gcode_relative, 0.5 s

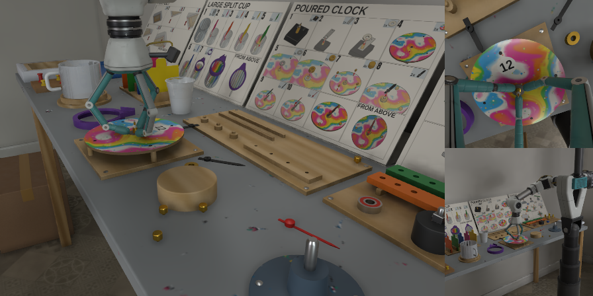R 420 119 13, 0 0 -100, -83 -56 0, 18, tips 0 -15 167, 13 8 168, -14 8 168. Camera 178 -519 284, 53 75 -39, 82 -58 0

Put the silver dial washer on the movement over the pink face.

G91 G1 X0.0 Y0.0 Z0.0 A0.0 B0.0 C0.0 S29.3
M100 (thumb) 0.0 -8.5 1.7
M100 (index) 10.9 5.4 2.8
M100 (middle) -11.1 6.2 3.6
